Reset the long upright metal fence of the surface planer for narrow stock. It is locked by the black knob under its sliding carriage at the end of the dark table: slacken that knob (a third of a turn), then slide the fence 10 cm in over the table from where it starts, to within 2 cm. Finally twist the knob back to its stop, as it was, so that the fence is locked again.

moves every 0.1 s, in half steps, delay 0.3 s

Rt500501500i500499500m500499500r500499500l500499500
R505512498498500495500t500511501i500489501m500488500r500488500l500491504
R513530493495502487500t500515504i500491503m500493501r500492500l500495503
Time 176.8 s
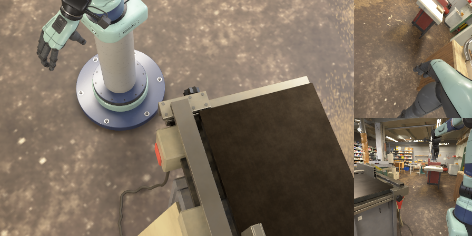C568 R440783411500600500428500431096t515488623i521606624m504606625r487607622l472604602e493741521

R525560486493504474500t500507501i500494501m500496500r500497500l500499501
R537584480490506462500t500504501i500498500m500499500r500497500l501497502
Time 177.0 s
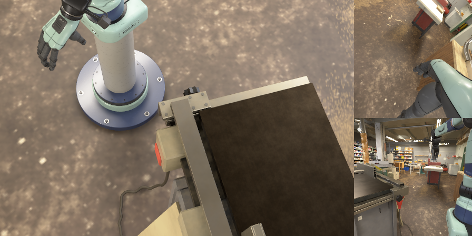C568 R440783411500600500428500431096t515489623i521604625m504605625r487606622l472603603e493741521

R548608479488508452500t501521500i500488501m500494500
R557620479488512443500t502540496i499482499m500488499
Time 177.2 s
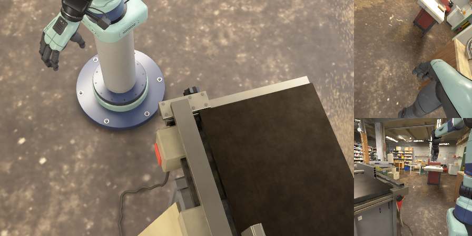C568 R441785411502600499428501431086t515497625i521597626m504598626r487598622l472598605e493741521

R564628483488518438500t503545491i499480498m500487499l500499500
R567630486487524436500t499480498i500515496m500502500e431478486
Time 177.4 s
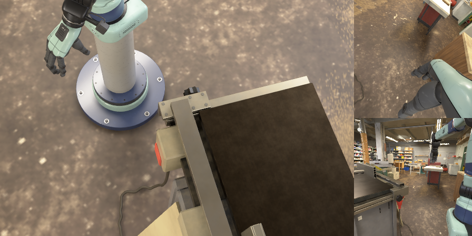C568 R445793408515599496427508432079t515501626i521592628m504598626r488597622l472598606e490740521

R572632494488530434500t498468501i501517498m500506500e426478483
R576630500489534432500t498476501i501505498m500496500r500488500l500492502
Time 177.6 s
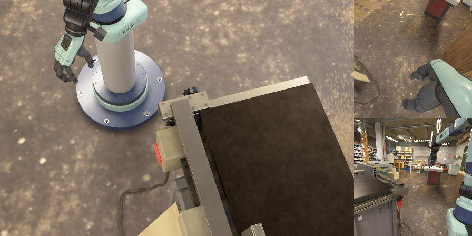C568 R450803406531595492427518434041t516528625i520578629m504590625r488595622l473595607e486738521

R578622510491538433500t500486499i501504499m500503500r500499500l500501500
R574612517493540438500r500503500l500502500
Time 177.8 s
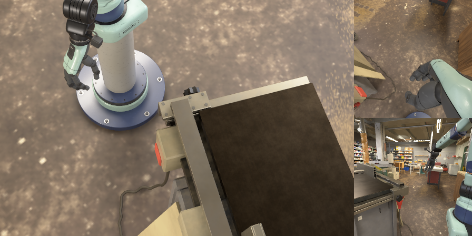C568 R457814405547587486427530439049t516523625i520585627m504590625r488595622l473595607e480736520

R578602523496540440500i500507500
R584598533498544436500l500501500
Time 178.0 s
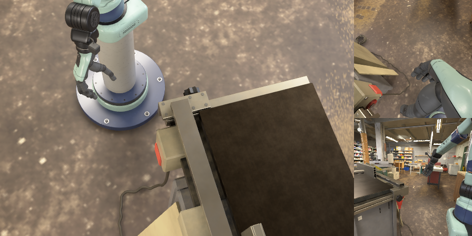C568 R462822405558579480428539443067t515508625i521589626m504591625r488592622l473593607e473734518

R598596542503546430500
R603594553511550428500t500499500
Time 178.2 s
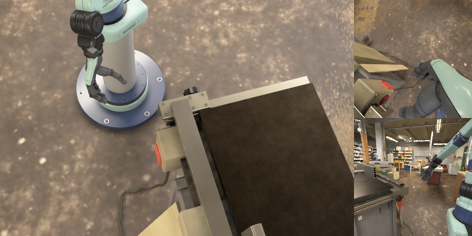C568 R469831406569566472430552450074t515503625i521592626m504592625r487592622l472595607e463732516

R603588558518550428500e332574347
R600578559523548431500e357596329
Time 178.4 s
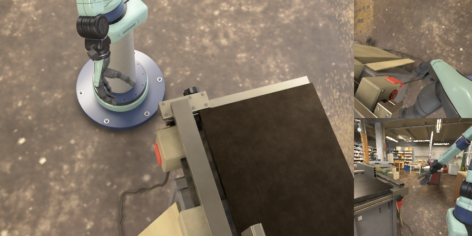C568 R478841408577549460437566460079t515500625i521594626m504594625r487595622l472595607e446732512

R599568556526544435500
R599560552529542436500
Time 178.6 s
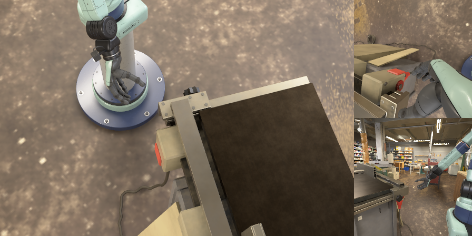C568 R487848412580533450448580470080t515499625i521594626m504594625r488595622l473595607e431735503

R599554547532540436500
R601552544533542434500
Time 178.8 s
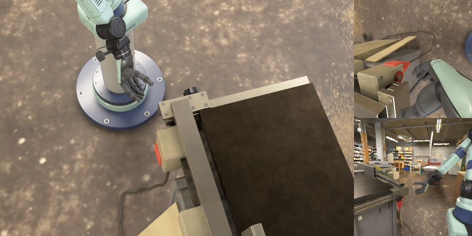C568 R495854417578521441462591482080t515499625i521594626m504594625r488595622l473595607e418743489

R605548541535544430500
R607544536536546428500
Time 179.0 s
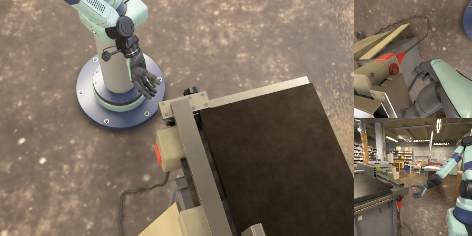C568 R503859421573513433478597494080t515499625i521594626m504594625r488595622l473595607e409754473

R606536528534548427500
R597530521532548431500
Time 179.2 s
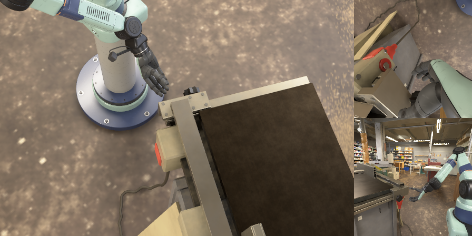C568 R509862423569508428492600502080t515499625i521594626m504594625r488595622l473595607e405770456

R585524518527546437500
R566520515524538447500
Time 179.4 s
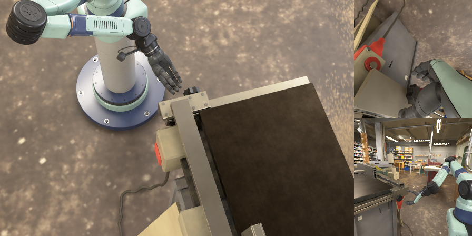C568 R520866427557501418519597514080t515499625i521594626m504594625r487595622l473595607e407790440

R549516513518530460500e571612473
R530512508512520472500
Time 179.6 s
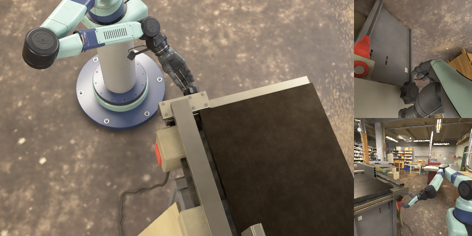C568 R528868428545499411540590519080t515499625i521594626m504594625r487595622l473595607e414810429

R515508505
R506504501
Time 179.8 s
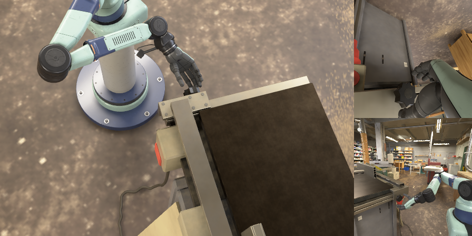C568 R532869429537499407552583519080t515499625i521594626m504594625r487595622l473595607e422825425

hold
hold
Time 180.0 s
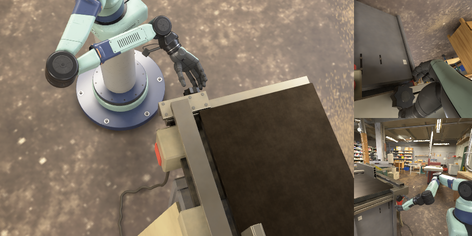C568 R535871430530500404561577519080t515499625i521594626m504594625r487595622l473595607e427832423

hold
R503494490t500504500i500496500m500495500r500496500l500495502
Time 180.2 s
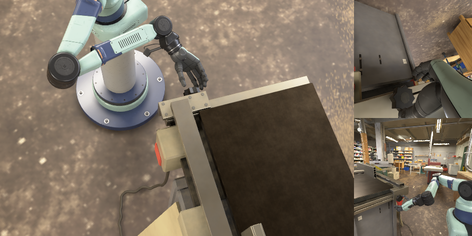C568 R536871430528500404563575518080t515499625i521594626m504594625r487595622l473595607e428834423

R505488480
R509486469t500504500i500496500m500495500r500496500l500495502
R509490464t500504500i500496500m500495500r500496500l500495501
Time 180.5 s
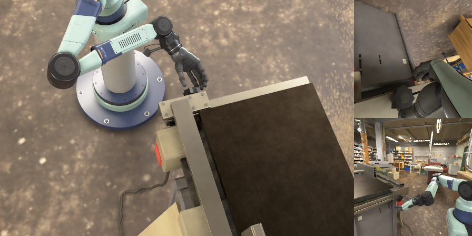C568 R536871430528500404563575518080t515499625i521594626m504594625r487595622l473595607e428834423

R509494464t500499500i500496500m500495500r500496500l500496500
R508498470i500496500m500495500r500495500l500497500
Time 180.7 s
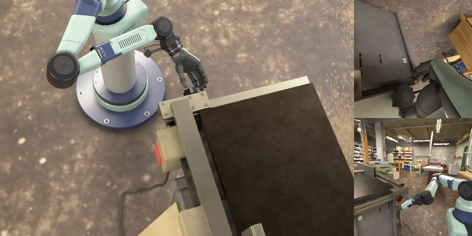C568 R536870429528500404563575518074t515502625i521591626m504591625r488592622l472591609e427833423

R505500480i500496500m500495500r500495500l500497499
R504500488i500496500m500495500r500495500l500496500
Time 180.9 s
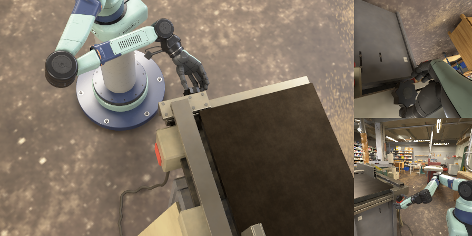C568 R537869425528500404563575518070t515503624i521588626m504587625r488589622l473587610e426832423

Ri500496500m500495500r500495500l500496500
Ri500496500m500495500r500495500l500495500
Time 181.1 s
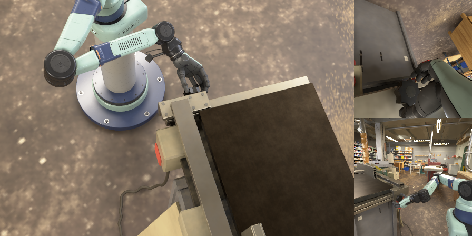C568 R538869423528500404563575518068t515502624i521586626m504585625r488587622l473585609e425831424

Ri500495500m500495500r500495500
Ri500495500m500495500r500495500l500496500
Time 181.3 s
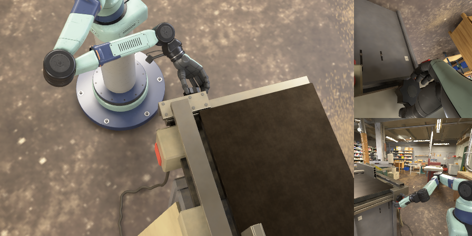C568 R538869422528500404563575518065t515502625i521583626m504581625r488583622l473582609e425831424

Ri500495500m500495500r500495500l500495500
Ri500495500m500495500r500495500l500495500
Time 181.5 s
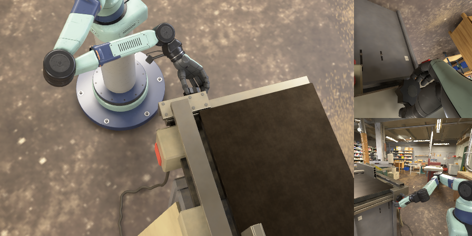C568 R538869422528500404563575518062t515502625i521581626m504578625r488580622l473579609e425831424

Ri500494500m500495500r500495500l500495500
Ri500494500m500495500r500494500l500495500
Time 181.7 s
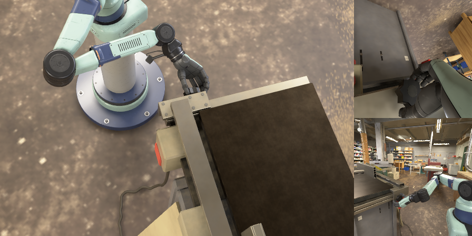C568 R538869422528500404563575518059t515502625i521578626m504575625r488577622l473577609e425831424

Ri500499500m500495500r500494500l500495500
Rt500509500i500495499m500498499r500495500
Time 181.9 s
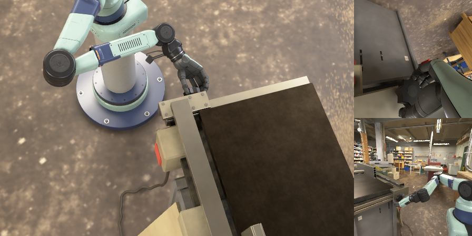C568 R538869422528500404563575518057t515502625i521575626m504572625r488574622l473574609e425831424

Rt501529498i500485496m500493497
Rt503546492i499476493m500489495
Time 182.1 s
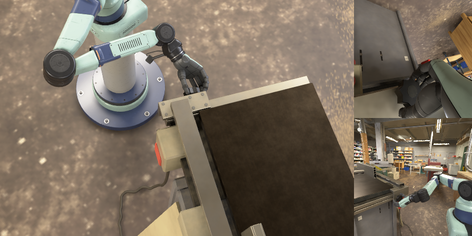C568 R538869422528500404563575518055t515502625i521573626m504570626r488571622l472571609e425831424

Rt504549489i499474492m500487495
Rt504550487i499471490m501484494r500497500l500498500
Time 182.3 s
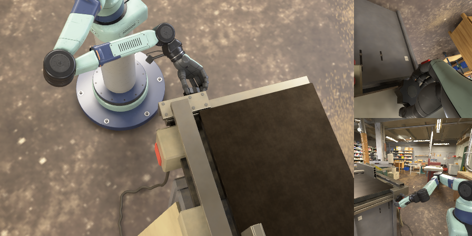C568 R538869422528500404563575518052t515504625i521573626m504569626r488567622l472568609e425831424

Rr500496500l500497500
hold
hold
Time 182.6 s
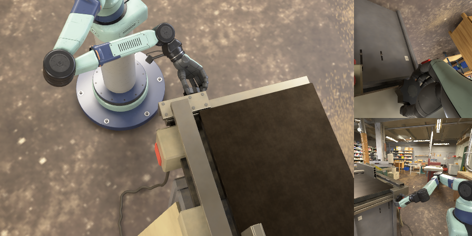C568 R538869422528500404563575518049t515506625i521573626m503569625r488566622l472568609e425831424

hold
hold
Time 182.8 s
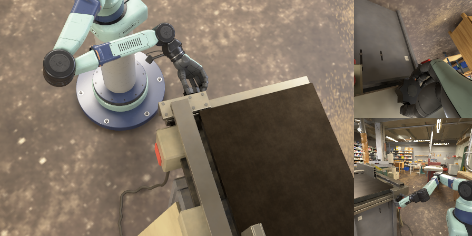C568 R538869422528500404563575518049t515507625i522573626m504569625r488563622l472565609e425831424

R498500499498500508500
R496496498496500518500
R496496498489500539500
R496496498484502559500
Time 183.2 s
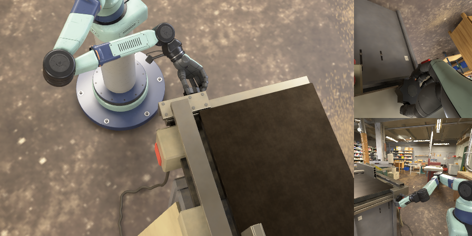C568 R538869422528500404563575518049t515507625i522573626m504569625r488562622l472565609e425831424

R496498498477502578500t501547487i498468489m501483494
R495498497473502594500t497546487
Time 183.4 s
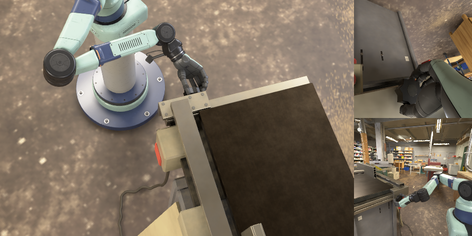C568 R538869422528500404561577518049t516507625i522573626m504569625r488562622l472565609e426829423

R495498497470502601500
R495496497470502606500t492545488i501466489
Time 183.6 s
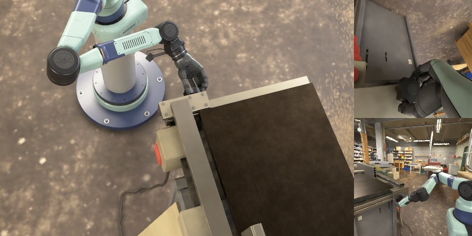C568 R538868422529500404550585515048t521508625i521575626m504569625r488562622l472565609e431823422

R496494498468502605500e655416526
R496492498469502607500t490544488i502465488m502482493e669394551
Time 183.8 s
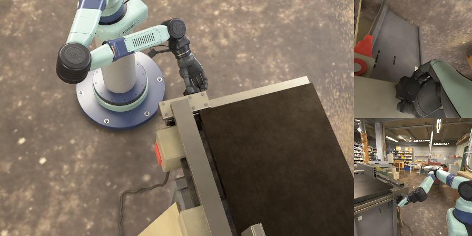C568 R538869422529500404528596509048t524509624i519575626m503569626r488562622l472565609e441815421

R498492499467502607500t488543488e682376579
R500490500468502605500e690374608
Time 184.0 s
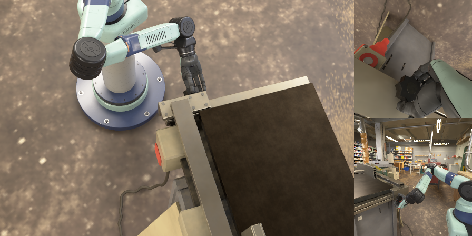C568 R538869422529500404500600500047t524510624i518576626m503570626r488562622l472565609e454807421

R501488498466500604500t497545487i502466490m502483494e686398624
R504486500467500602500e675428634
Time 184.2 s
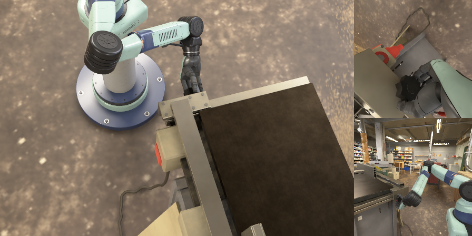C568 R537870422529501404471595492047t524511624i518577626m503570626r488562622l472565609e466800424

R504486500470500597500e658456632
R504484500473500585500e634478622
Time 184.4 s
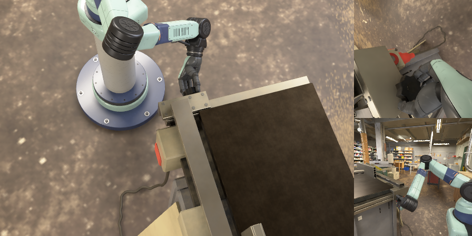C568 R537870422529501404450585486047t523512625i519578626m503571626r488562622l472565609e482789432

R505484498477500569500e603490603
R507484499481500551500e576498580
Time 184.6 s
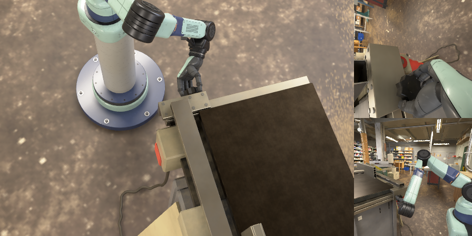C568 R537870422529501404423560478047t523514625i520580626m502573626r488562622l472565609e496782442

R509484500487498531500e546500552
R509486500490498515500
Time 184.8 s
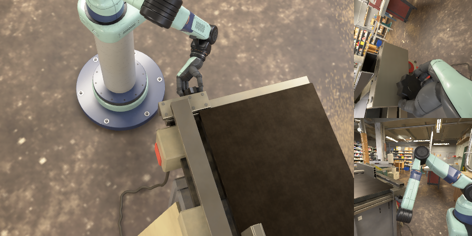C568 R537870421528502404411537475047t523515625i520581626m502574627r488562622l472565609e508780452

R509486500
Rt500541486r500496498
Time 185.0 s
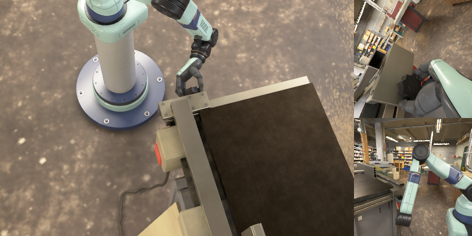C568 R536870421527502404406521474048t521515625i520581626m501575627r488562622l472565609e515780459

hold
hold
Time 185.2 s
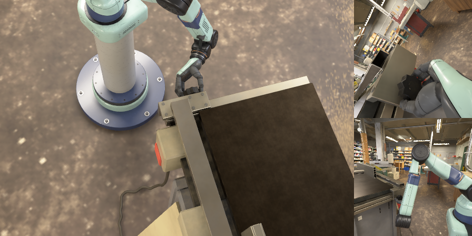C568 R536869421527502404405515474048t520516625i520582627m501576627r488562622l472565609e518780462

R506486501t500522496i500480497m502488497r500499500e505492513
R505486503496496503500t501500500i499500500m500499500r500501501e508488520
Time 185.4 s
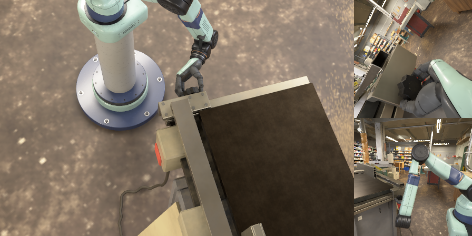C568 R536869421527502404405515474048t519516625i521581627m501576627r488562622l472565609e518780462

R504486502t500498500i500502500m500502500r500503501l500502500e510486525
R499490502t501495500i501503501m501502500r501504500l500505500e510488525
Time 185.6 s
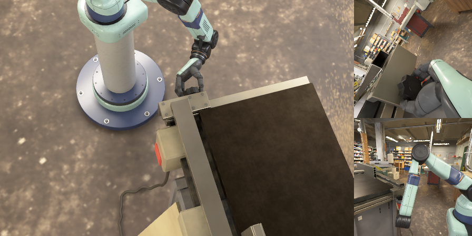C568 R536869421526501404405515474048t519516625i521581627m501576627r487561621l472565609e518780462

R497492501498498499500t500486499i501509500m501509498r501515499l500515500
R495494502499498493500t498485499i501515499m503514497r501524499l499523500
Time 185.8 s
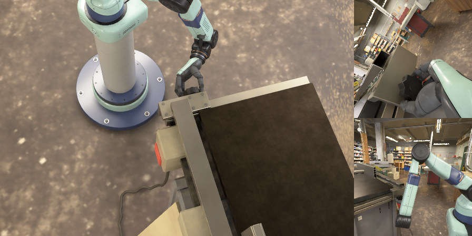C568 R536869421527501404405515474050t518515625i520583626m500578627r487563622l472565609e518780463

R495498502504498484500t497491499i501514498m504513497r502523499l500519499
R495502502507498477500t497498500i500504499m503505499r502519498l501510499
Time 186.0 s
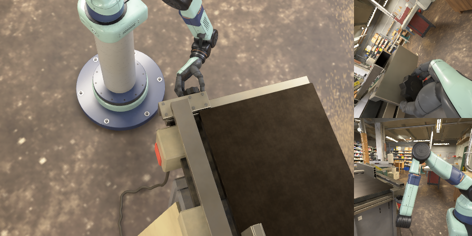C568 R537868422528501404405514473057t519512625i520587627m500582627r486568622l472568609e519779465

R496504500512500468500i500495499m502498500r501506499l501505498
R497502501512500463500i500494499r500499500
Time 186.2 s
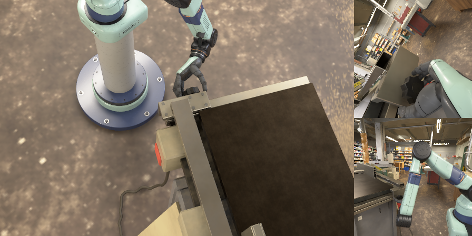C568 R536867422528500404405516472078t518501624i521598626m502592625r487584622l471586610e519778466

R498502499511500465500t500501500l500503499
R498500499509500473500t500501500i500497499
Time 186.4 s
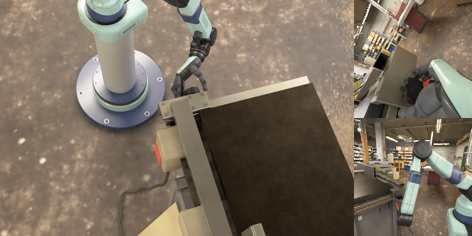C568 R536867422529500404407523472080t516501624i521598627m504595625r488595621l472589609e518776466

R498500499506500483500i500498500
hold
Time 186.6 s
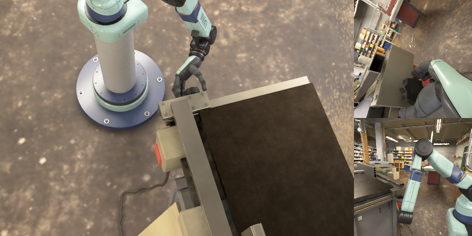C568 R536867422528500404410534473076t515501624i521594626m504592625r488594621l472593608e515774465

hold
hold
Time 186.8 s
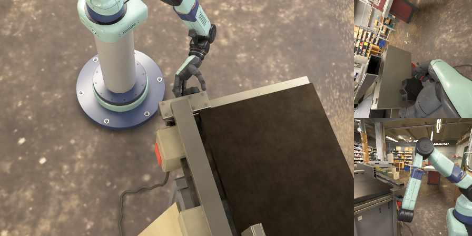C568 R535867422529500404413542474075t515502624i521592625m504592625r488593621l472594608e513772464

Rt500506500i500495500m500495500r500494500l500496501
hold
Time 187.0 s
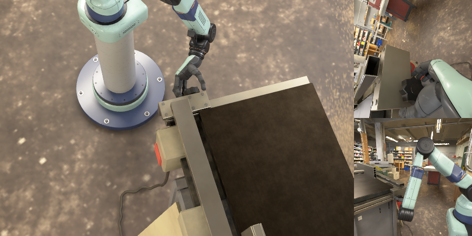C568 R535867422529500404414544474074t515502624i521591625m504592625r488592621l472593608e512771464

Rt500506500i500495500m500495500r500494500l500495501
R501498498t499505500i500495500m500495500r500495500l500493501
Rt499505500i500495500m500495500r500495500l500494500
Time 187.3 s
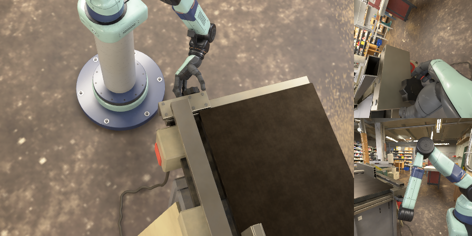C568 R535868422529500404414544475069t515505624i521589625m504589625r488589621l473591609e512771464

Rt500505500i500495500m500495500r500495500l500495500
R500500500t500504500i500499500m500495500r499495500l500496500
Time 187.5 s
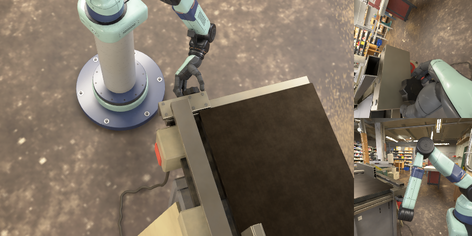C568 R535868422529500404414544475063t516508624i521586625m504587625r488586621l473588609e512771464

Rt500504500i500501500m500501500r499495500l500495500
Rt500507500i500496500m500498500r500497500l500498500
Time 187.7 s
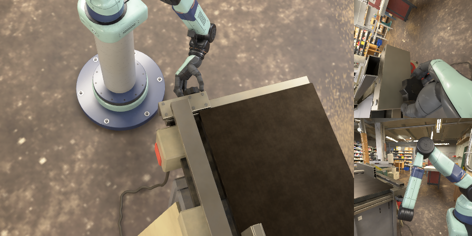C568 R535867422529500404414544475057t515511624i521583625m504584625r488583621l473583609e512771464

Rt502526495i500485498m500493499
Rt504541488i500476496m500487498
